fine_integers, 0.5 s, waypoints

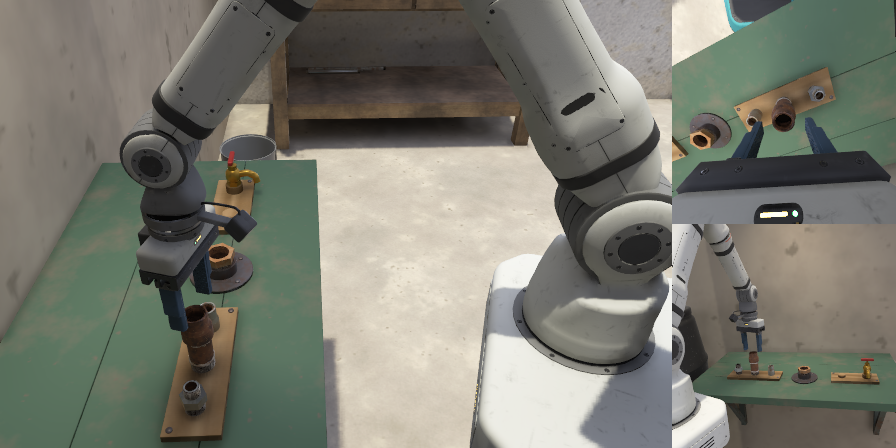R 539 104 131, 0 0 -100, -2 100 0, 60. Base. Camera 211 578 647, 22 -78 -58, -96 -28 1
53924,10393,13053,-311,31384,-50,5959,0,0,0

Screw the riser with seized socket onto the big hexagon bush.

53857,10349,8492,-313,31399,17,5959,6,5,5
